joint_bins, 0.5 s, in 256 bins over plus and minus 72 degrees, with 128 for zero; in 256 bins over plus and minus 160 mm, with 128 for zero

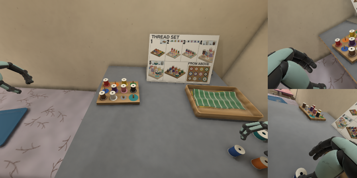R joints 96 132 -101 121 164 -64 -30, 339 -389 102, -23 32 -92, 79 61 1, 46, tips 13 10 105, 18 69 105, 3 69 105. L joints 67 122 -43 115 135 -57 43, 477 366 231, 0 -33 -94, -100 -3 1, 36, tips 13 -15 104, 18 -64 105, 3 -64 105. Torso joints 142. Base. Head 0 28. Camera 222 0 454, 73 0 -69, 0 -100 0

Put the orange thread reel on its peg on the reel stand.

149 135 99 115 127 111 115 147 128 128 128 128 128 128 128 128 128 128 128 128 128 128 128 128 116 128 128 128 128 128 128 128 128 128 129 128 128 128 128 128
